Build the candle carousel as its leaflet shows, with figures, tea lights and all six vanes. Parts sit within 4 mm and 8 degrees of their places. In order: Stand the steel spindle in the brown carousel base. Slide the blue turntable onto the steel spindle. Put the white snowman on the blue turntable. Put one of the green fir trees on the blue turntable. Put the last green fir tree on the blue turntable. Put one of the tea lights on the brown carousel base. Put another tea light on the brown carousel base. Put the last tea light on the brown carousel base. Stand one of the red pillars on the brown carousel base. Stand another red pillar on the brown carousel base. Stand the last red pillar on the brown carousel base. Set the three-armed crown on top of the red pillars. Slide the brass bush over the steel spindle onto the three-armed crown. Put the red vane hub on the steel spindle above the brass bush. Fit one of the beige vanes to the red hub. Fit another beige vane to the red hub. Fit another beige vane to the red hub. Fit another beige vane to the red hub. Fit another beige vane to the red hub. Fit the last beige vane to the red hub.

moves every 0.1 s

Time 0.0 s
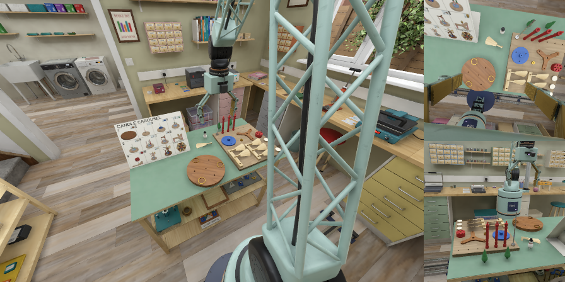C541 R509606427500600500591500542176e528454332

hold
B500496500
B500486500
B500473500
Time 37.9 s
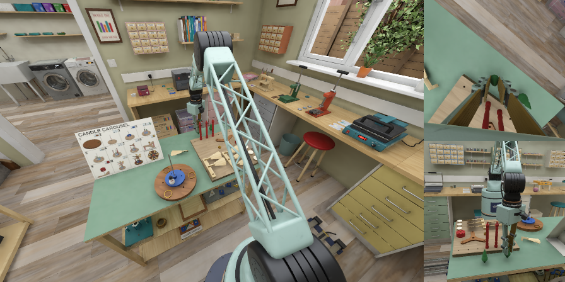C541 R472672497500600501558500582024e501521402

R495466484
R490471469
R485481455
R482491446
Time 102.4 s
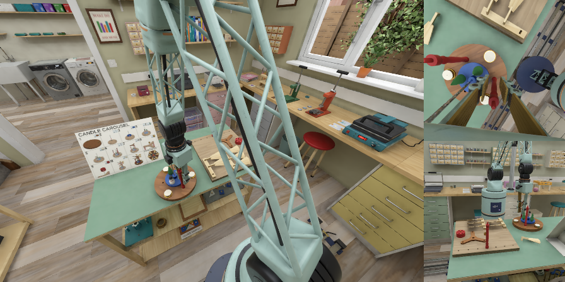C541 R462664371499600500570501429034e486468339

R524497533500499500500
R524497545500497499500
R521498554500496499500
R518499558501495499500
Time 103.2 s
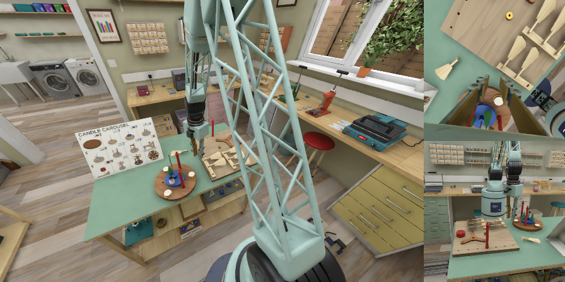C541 R480662415499600498579500439034e503475360

R518500559503495498500
R518500559503495498500
R517499559503494499500
R517499559502494499500
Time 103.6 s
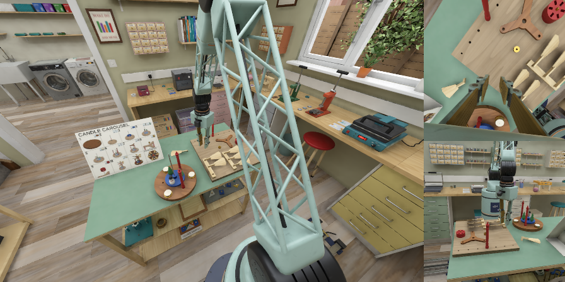C541 R487662440499600498584500446034e508483371

R517499559502494499500
R517500559503494499500
R517500558503495500500
R515499551503495500500
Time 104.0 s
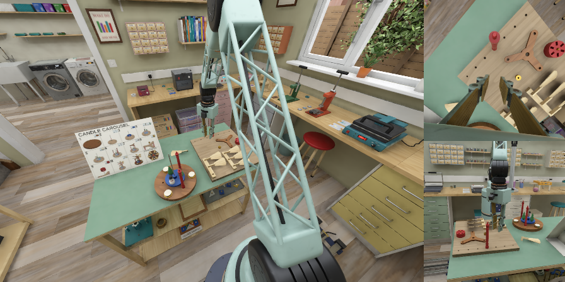C541 R495661465499600498588500453034e514492383

R513500544503496499500
R509500530503497499500
R505500519
R501500509
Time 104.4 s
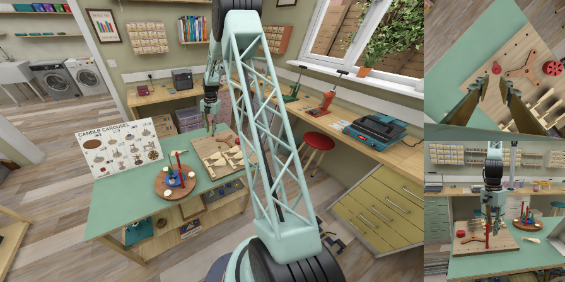C541 R499661476500600499590500457034e517499390

hold
hold
R500500499
hold
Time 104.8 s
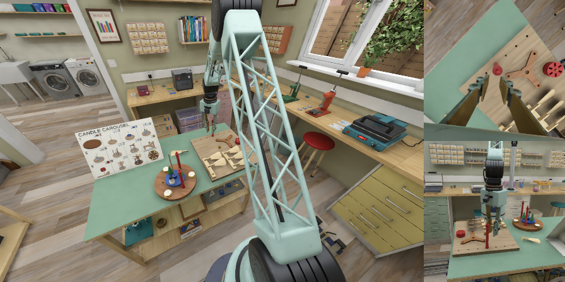C541 R498661476500600500590500457034e516498389

R500500500
R500500501
R502502505
R505504510
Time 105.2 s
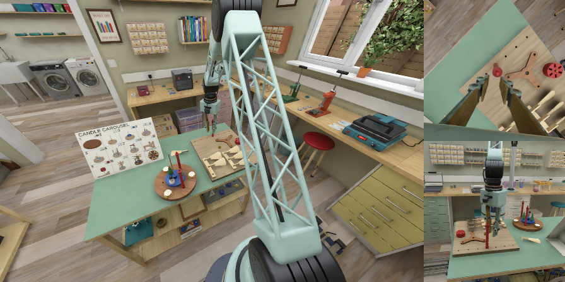C541 R499662478500600501590500457034e517499390

R508507516
R510508520
R509507519
R507506513
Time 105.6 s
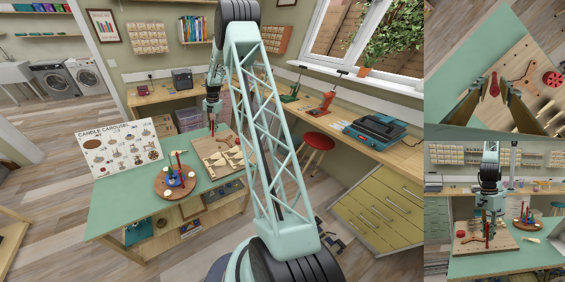C541 R503665485500600500590500457034e519505395

R503502507
hold
hold
R500500499500499500474
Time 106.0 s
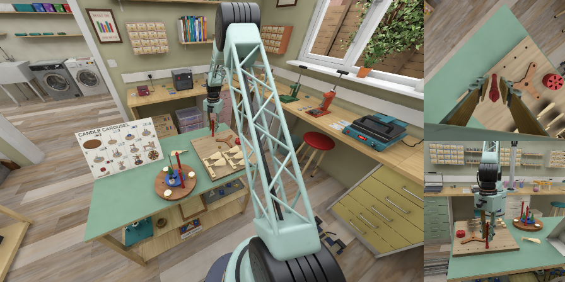C541 R503665486500600500590500457034e519506396

hold
R500501500500500500500
hold
hold
